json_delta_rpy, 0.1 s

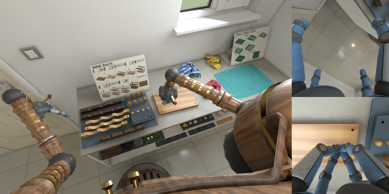R 560 -327 94, -1 0 -100, 74 67 -1, 1, tips 0 -10 179, 10 0 179, 0 11 179, -10 0 179. L 638 479 125, 0 0 -100, 0 -100 0, 195, tips 0 110 179, 110 0 179, 0 -110 179, -110 0 179. Base. Head -18 56. Camera 104 -22 941, 53 -17 -83, -30 -95 0

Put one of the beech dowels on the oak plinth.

{"right": {"position": {"x": 9.2, "y": -21.7, "z": -0.5}, "grip": 0.00}}
